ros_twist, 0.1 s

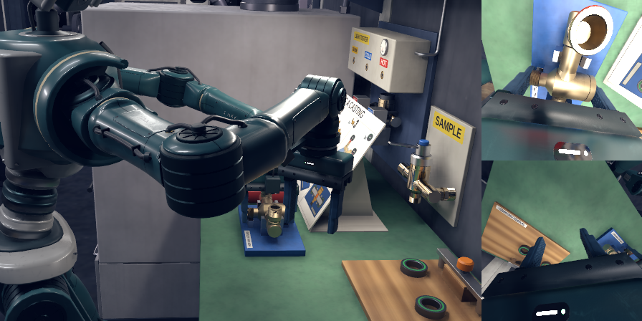R 342 -409 178, 1 0 -100, -44 90 0, 68. L 451 -134 39, -1 1 -100, 89 -46 -1, 98. Base. Camera -161 -987 545, 50 80 -33, 85 -52 3

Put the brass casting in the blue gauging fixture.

right_twist: {linear: {x: 0.000, y: 0.000, z: 0.000}, angular: {x: 0.00, y: 0.00, z: 0.00}}
right_gripper: {position: 0.068}
left_twist: {linear: {x: 0.003, y: -0.003, z: 0.000}, angular: {x: 0.03, y: 0.02, z: 0.00}}
left_gripper: {position: 0.110}
cmd_vel: {linear: {x: 0.000, y: 0.000}, angular: {z: 0.00}}
